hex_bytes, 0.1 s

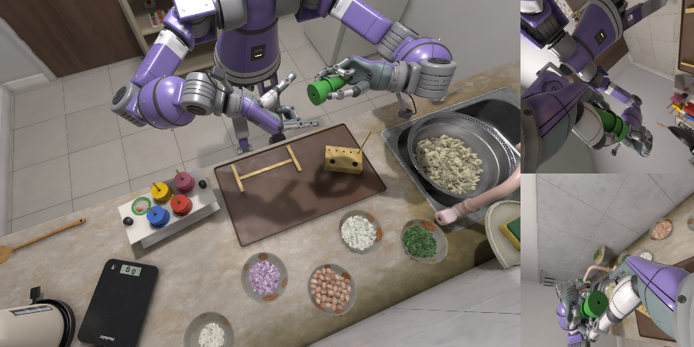R 85 458 398, 87 0 50, 44 45 -77, 69, tips 15 -11 123, 15 103 124, 6 44 75, -10 40 66. L 138 457 430, -90 -2 -44, 43 -21 -88, 32, tips 14 -22 124, 23 -69 125, 6 -70 125, -10 -43 56. Base. Camera 855, -2 90 44, 100 2 0

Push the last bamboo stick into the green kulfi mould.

7CF83585C8137927AF7248018308008027C97FA80080080080080080080882E7797E4829899D25800800800800800800800800800800800800800800800
